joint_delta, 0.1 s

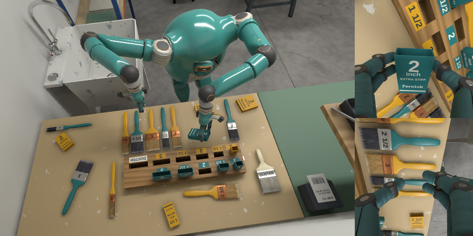R joints 106 133 -67 133 -63 93 37, 281 -419 180, 0 -1 -100, -99 16 0, 28, tips 0 -24 145, 12 22 146, -12 22 147. L joints 132 17 -87 76 -91 73 45, 510 -184 112, 32 -14 -94, 65 -68 33, 54, tips 0 36 145, 12 -35 147, -12 -35 146. Torso joints 397. Base. Camera 842 -411 1010, -46 14 -88, 37 93 -5

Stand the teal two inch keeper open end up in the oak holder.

R500499501500500500501501t500500500i500501500m500500500 L561450433483379496467485t500495499i500505500m500504499 B500500500
